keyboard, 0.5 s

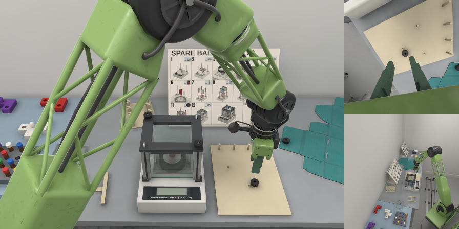R 237 706 609, -1 100 0, 14 0 99, 38. Base. Camera 814, -1 64 77, 100 1 0

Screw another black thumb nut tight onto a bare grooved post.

> d15 f53 w5 q21
